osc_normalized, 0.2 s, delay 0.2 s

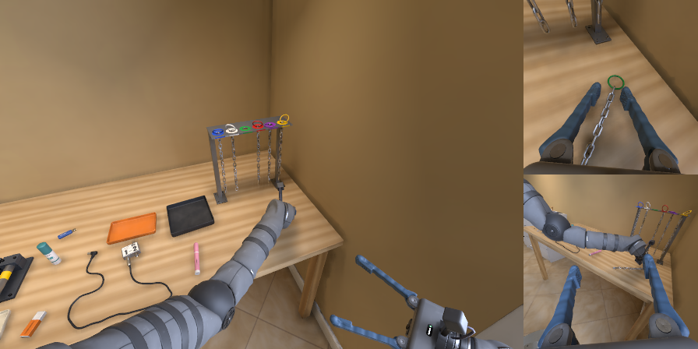R 381 -121 219, 45 88 -13, 86 -39 33, 124. L 797 60 22, 76 -1 -65, -2 -100 0, 40. Camera 106 17 702, 79 16 -59, 20 -98 0

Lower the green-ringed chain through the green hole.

[0.000, 0.000, 0.000, 0.000, 0.000, 0.000, -1.00, 0.003, 0.004, 0.001, -0.003, -0.008, -0.002, 1.00]
